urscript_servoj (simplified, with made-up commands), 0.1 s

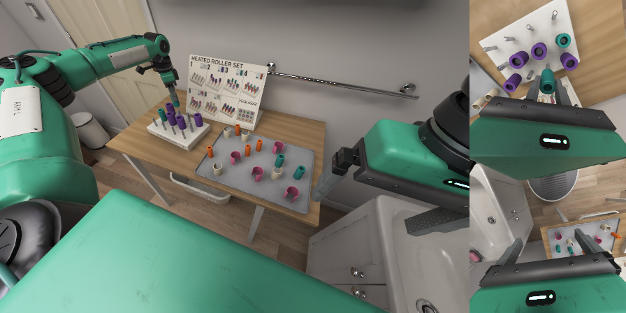R joints 118 34 -69 136 -47 96 -71, 269 -104 347, 0 1 -100, 0 100 1, 110. L joints 106 60 -109 69 99 -87 -33, 654 561 162, 1 -1 -100, 64 77 0, 30. Torso joints 613. Camera 126 31 558, 59 24 -77, 38 -92 0
right: servoj([2.0673, 0.5944, -1.2056, 2.3688, -0.8286, 1.6758, -1.2439])
right: rq_move(0)
left: servoj([1.8453, 1.0513, -1.9049, 1.2045, 1.7346, -1.5213, -0.5705])
left: rq_move(186)
set_torso([0.613])

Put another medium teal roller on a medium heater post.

left: servoj([1.8337, 1.0476, -1.9039, 1.1979, 1.7344, -1.5118, -0.5732])
left: rq_move(195)
